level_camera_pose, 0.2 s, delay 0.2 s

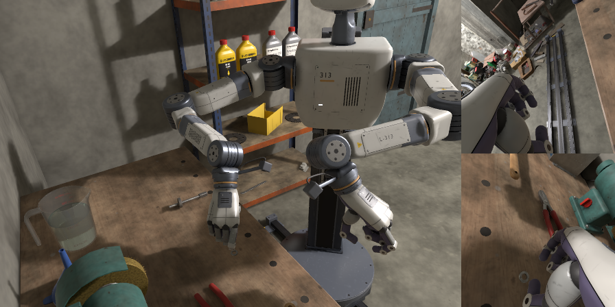R -39 618 639, 0 100 -2, -8 -2 -100, 17, tips 17 24 106, 17 69 107, 6 43 74, -10 41 66, -21 39 59. L 244 550 529, 0 100 0, -78 0 63, 17, tips 17 -24 106, 17 -69 108, 6 -43 74, -10 -40 66, -22 -39 60. Base. Camera 1015, -4 49 87, 100 7 0
R490655410500600498492498400017t500500500i500500500m500500500r500500500l500500500 L561638382500600500422500563017t500500500i500500500m500500500r500500500l500500500 B500500500

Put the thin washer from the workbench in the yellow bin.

R490660410500600498492498400018l499500501 L561638382500600500422500563018m500500499
